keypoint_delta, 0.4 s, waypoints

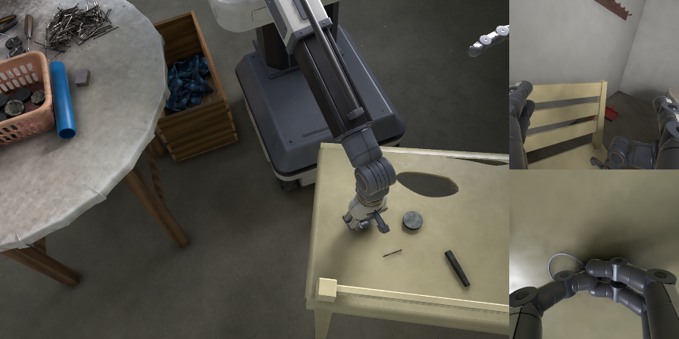R 157 1054 413, 1 100 -1, -92 0 -40, 0, tips 0 -6 129, 12 1 130, -12 1 130. L 351 557 455, -62 4 -79, -78 -14 61, 126, tips 0 75 145, 12 -74 147, -12 -74 147. Camera 1487, -10 87 48, 99 12 0

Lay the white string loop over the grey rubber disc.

R505458513514497478515497476t500502498i500498499m500499499 L500500500
